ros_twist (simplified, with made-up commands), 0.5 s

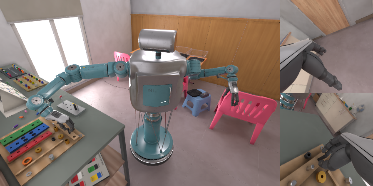R 384 -551 57, 1 6 -100, 25 97 6, 24, tips 15 28 124, 24 67 125, 6 66 125. L 145 540 51, 0 0 -100, -100 0 0, 96, tips 15 12 123, 21 -106 124, 4 -106 125. Base. Camera 951 -137 676, -83 2 -56, 3 100 -1

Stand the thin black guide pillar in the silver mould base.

right_twist: {linear: {x: 0.000, y: 0.000, z: 0.000}, angular: {x: 0.00, y: 0.00, z: 0.00}}
right_gripper: {position: 0.009}
right_thumb: {thumb_x: 0.000, thumb_y: 0.008, thumb_z: 0.000}
right_index: {index_x: 0.000, index_y: -0.010, index_z: 0.000}
right_middle: {middle_x: 0.000, middle_y: -0.015, middle_z: 0.000}
left_twist: {linear: {x: 0.000, y: 0.000, z: 0.000}, angular: {x: 0.00, y: 0.00, z: 0.00}}
left_gripper: {position: 0.096}
left_thumb: {thumb_x: 0.000, thumb_y: 0.000, thumb_z: 0.000}
left_index: {index_x: 0.000, index_y: 0.000, index_z: 0.000}
left_middle: {middle_x: 0.000, middle_y: 0.000, middle_z: 0.000}
cmd_vel: {linear: {x: 0.000, y: 0.000}, angular: {z: 0.000}}
